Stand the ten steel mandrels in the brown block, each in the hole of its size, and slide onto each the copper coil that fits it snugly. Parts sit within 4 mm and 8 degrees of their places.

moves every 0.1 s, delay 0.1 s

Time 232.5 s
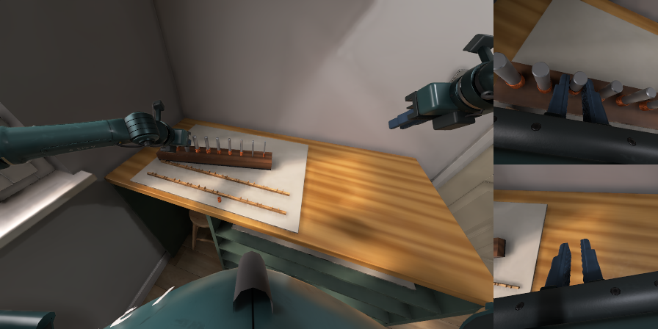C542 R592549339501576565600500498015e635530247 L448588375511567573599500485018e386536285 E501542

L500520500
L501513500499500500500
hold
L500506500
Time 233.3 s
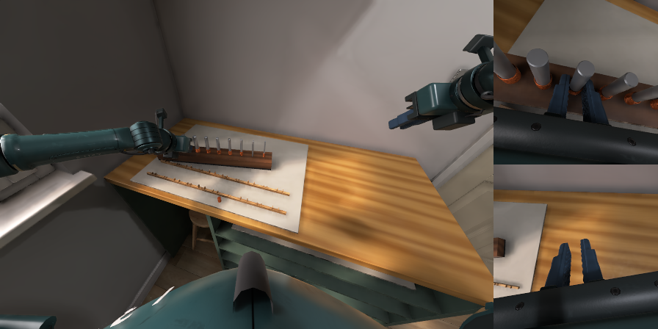C542 R592549339501576565600500498015e635530247 L448593375511568573599500485018e386539286 E501542

hold
hold
hold
L499499499
L499493492
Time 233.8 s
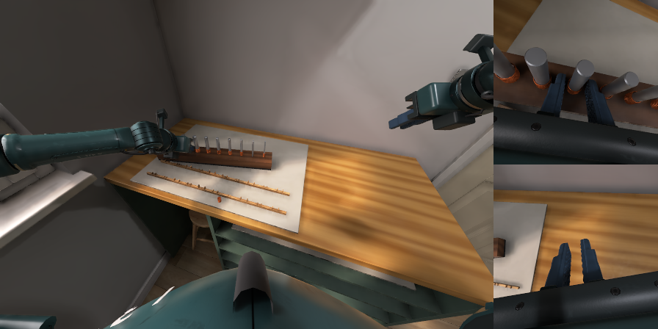C542 R592549339501576565600500498015e635530247 L448594374511568572599500485028e386539286 E501542

L499485482
L504477467499501500500e487489483
L509475455496502500500e488485482
L521481446493504501500
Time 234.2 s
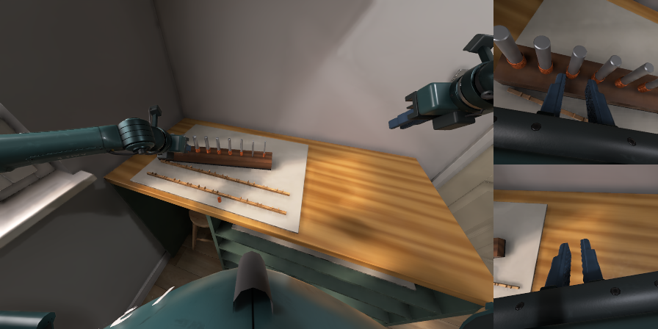C542 R592549339501576565600500498015e635530247 L449587364511569571599500485028e383537282 E501542

L531491443491506501500
L538499443489507502500
L541502444489507503500
L542504445489507503500e521487523
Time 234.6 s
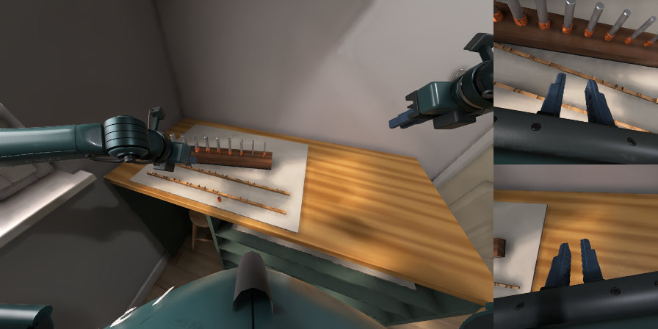C542 R592549339502576565600500498015e635530247 L463583338515579559597500476028e383532282 E501542

L541506446489507502500e525486525
L537508453490506502500
L531511465491505502500
L522515480494503502500
